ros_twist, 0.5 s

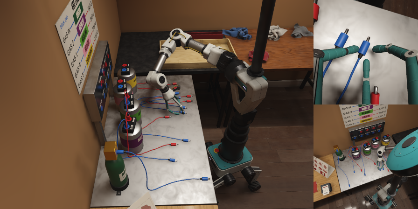R 359 -197 16, -42 32 -85, 61 79 0, 30, tips 0 -23 200, 20 12 200, -14 10 197. Base. Camera 848 792 1181, -22 -68 -70, -94 33 -2

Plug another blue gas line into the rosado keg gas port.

twist: {linear: {x: -0.001, y: 0.000, z: -0.009}, angular: {x: 0.00, y: 0.00, z: 0.00}}
gripper: {position: 0.011}
thumb: {thumb_x: 0.000, thumb_y: 0.023, thumb_z: -0.003}
index: {index_x: -0.020, index_y: -0.013, index_z: -0.003}
middle: {middle_x: 0.030, middle_y: -0.015, middle_z: -0.006}
cmd_vel: {linear: {x: 0.000, y: 0.000}, angular: {z: 0.000}}
